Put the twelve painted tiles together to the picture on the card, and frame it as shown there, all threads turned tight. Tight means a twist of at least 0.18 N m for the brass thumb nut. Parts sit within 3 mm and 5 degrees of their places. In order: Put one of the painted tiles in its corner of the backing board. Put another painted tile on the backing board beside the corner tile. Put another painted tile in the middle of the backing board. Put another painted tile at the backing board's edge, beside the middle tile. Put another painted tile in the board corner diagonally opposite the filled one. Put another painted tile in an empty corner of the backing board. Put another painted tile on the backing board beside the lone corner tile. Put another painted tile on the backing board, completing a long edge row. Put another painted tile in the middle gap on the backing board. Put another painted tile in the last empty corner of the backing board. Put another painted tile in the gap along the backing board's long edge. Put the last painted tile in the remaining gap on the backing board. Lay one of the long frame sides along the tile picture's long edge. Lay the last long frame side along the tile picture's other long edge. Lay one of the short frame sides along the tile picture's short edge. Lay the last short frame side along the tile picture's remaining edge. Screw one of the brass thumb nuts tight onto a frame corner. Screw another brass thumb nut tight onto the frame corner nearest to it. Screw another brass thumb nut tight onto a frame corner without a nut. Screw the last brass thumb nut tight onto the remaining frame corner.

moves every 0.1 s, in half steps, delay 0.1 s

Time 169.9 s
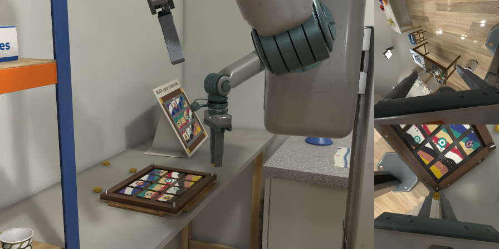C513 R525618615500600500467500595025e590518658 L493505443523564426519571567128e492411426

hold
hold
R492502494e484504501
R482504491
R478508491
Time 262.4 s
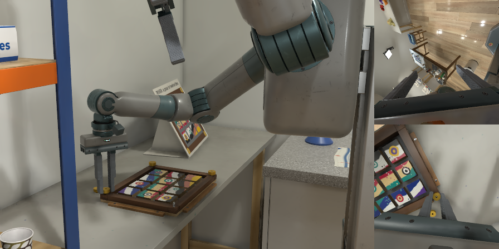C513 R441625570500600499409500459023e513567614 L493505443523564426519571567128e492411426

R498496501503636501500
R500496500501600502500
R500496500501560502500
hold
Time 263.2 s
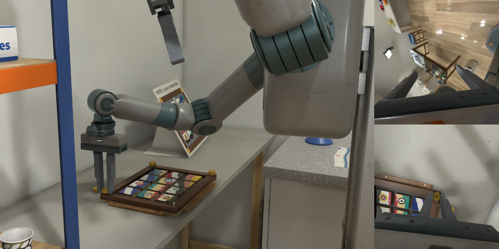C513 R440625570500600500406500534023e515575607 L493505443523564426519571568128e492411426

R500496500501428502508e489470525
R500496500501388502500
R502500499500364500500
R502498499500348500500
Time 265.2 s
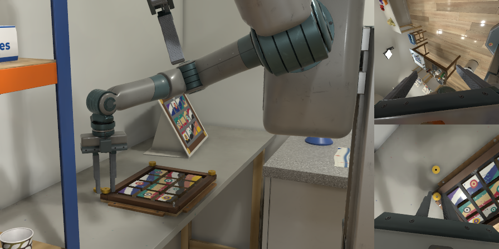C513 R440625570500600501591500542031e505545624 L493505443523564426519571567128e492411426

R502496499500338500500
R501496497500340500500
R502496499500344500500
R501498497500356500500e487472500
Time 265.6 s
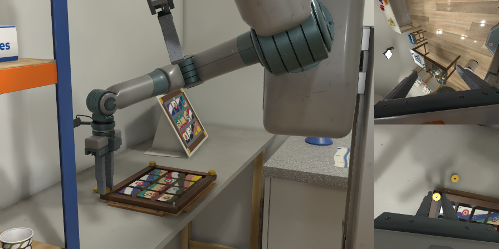C513 R440625571500600501526499597031e503540625 L493505443523564426519571567128e492411426

R502498499500378500500
R502498499500442500500
R502498499500514500469
R502498499500580500500
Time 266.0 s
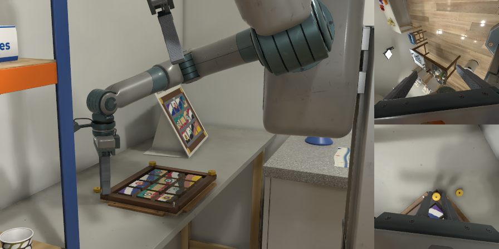C513 R440625571499600501470499595031e502537625 L493505443523564426519571567128e492411426

R502498499500622500500
R502498499500644500500
R502498499500654500500e506526494
R501498497500658500500
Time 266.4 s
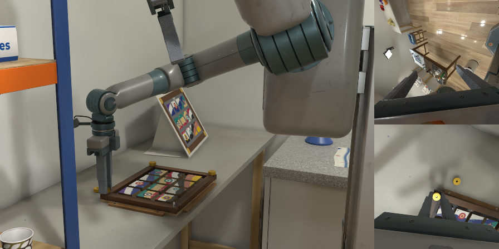C513 R440625571500600501532499595024e503540625 L493505443523564426519571567128e492411426

R501498497500660500500
R501498497500662500500
R501498497500662500500
R501498497500662500500
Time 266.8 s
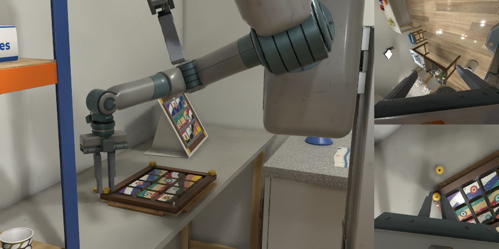C513 R440625571501600500593499536024e505544624 L493505443523564426519571567128e492411426

R501498496500662500500e509532489
R501498496500662500500
R499498496501662502500
R499498498500662500500
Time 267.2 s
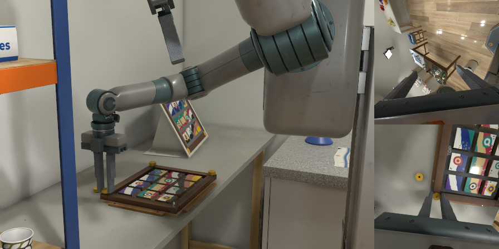C513 R441625571501600500592499460024e507550623 L493505443523564426519571567128e492411426

R499498498500662500500
R499498498500662500500
R499498498500662500500e510538480
R499498498500662500500
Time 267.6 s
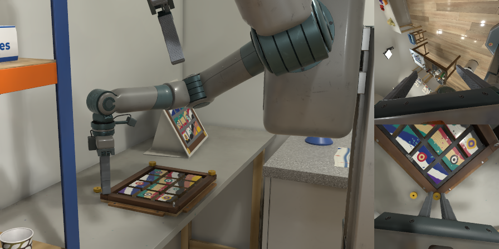C513 R440625570501600499516499401023e509556620 L493505443523564426519571567128e492411426

R499498498500662500500
R499498498500662500500
R499498498502662499500
R499498498502662499500e510546467
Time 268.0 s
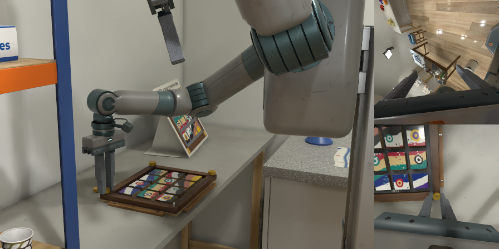C513 R440625570500600499434500425023e512563617 L493505443523564426519571567128e492411426

R499498498503662501500
R499498498501650502500
R499496498501632502500
R499496498501568502500
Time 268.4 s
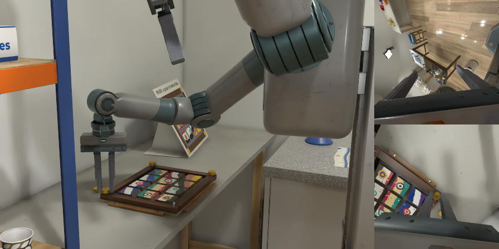C513 R440625570500600500400500501023e513570612 L493505443523564426519571567128e492411426

R499496498501494502510
R499496498501424502508e491470522
R499496498500378500500
R502498499500354500500
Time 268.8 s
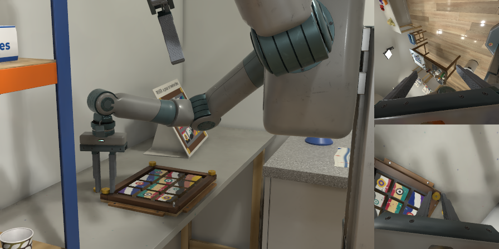C513 R440624570500600500400500499031e514572610 L493505443523564426519571568128e492411426

R502500499498342501500
R503498501498340501500
R502498499500338500500
R503498501500338500500e481450525
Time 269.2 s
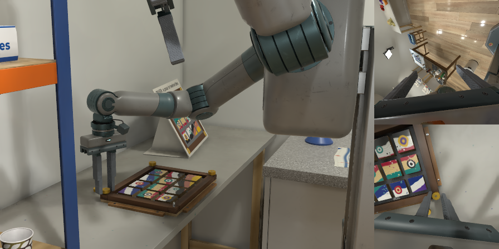C513 R440625570500600500435500424031e512565616 L493505443523564426519571567128e492411426

R504498499500338500500
R502496499500338500500
R502496499500340500500
R502498499500338500500
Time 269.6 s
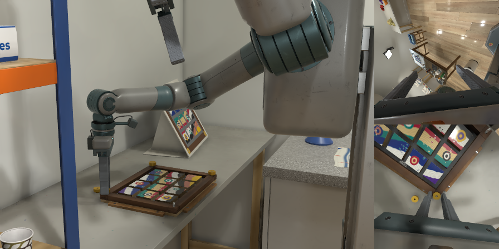C513 R440625570500600500518500402031e510557620 L493505443523564426519571567128e492411426

R502498499499338498500
R502498499500338500500e480458511
R502498499500340500500
R502496499500340500500
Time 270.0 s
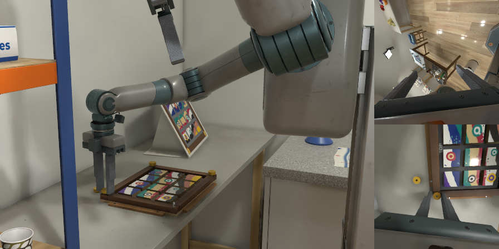C513 R440625570500600500588500452031e507551622 L493505443523564426519571567128e492411426

R502496499500338500500
R502498499500338500500
R502498499500338500500
R502498499500340500500
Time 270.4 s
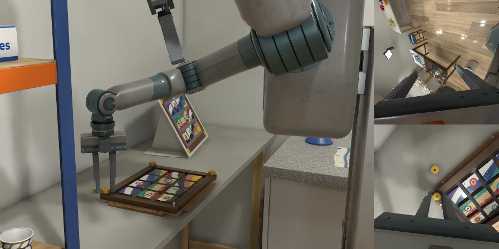C513 R440625570500600500593499537031e505545624 L493505443523564426519571567128e492411426

R502498499500342500500e487466504
R502498499500344500500
R502496499500346500500
R501496497498354501500
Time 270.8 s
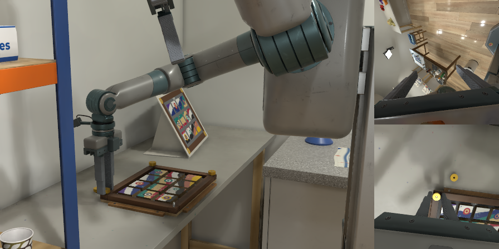C513 R440625571500600501531499595031e503540625 L493505443523564426519571567128e492411426

R501498497498366501500
R502498499500398500500
R504498499500438500500
hold
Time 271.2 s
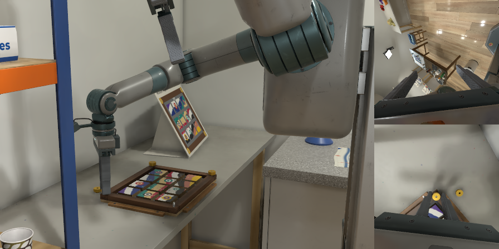C513 R440625571500600500464500593031e502536625 L493505443523564426519571567128e492411426

hold
hold
hold
R502498499500506500469
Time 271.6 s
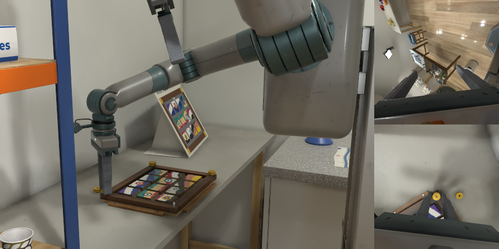C513 R440625570500600500457500590031e502536625 L493505443523564426519571567128e492411426

R502498499500534500500
R502498499500570500500
R502498499500606500500e503514495
R502498499500630500500
